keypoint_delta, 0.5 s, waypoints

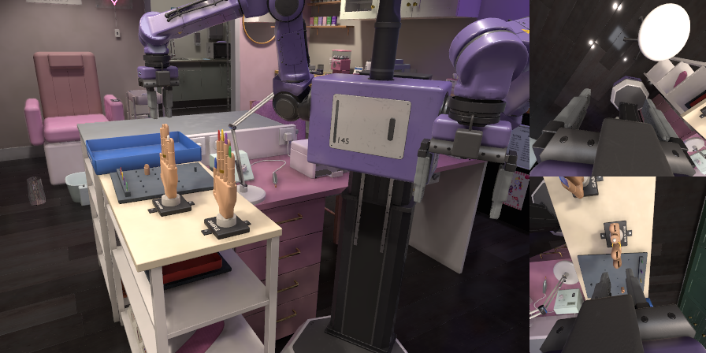R -278 210 1050, 0 100 0, -83 0 -56, 29. L 294 230 537, 0 100 0, -86 0 51, 94. Base. Camera 475, 1 35 94, 100 -2 0

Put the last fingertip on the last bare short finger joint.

R421620639485500516513501488 L499500500 B500500500
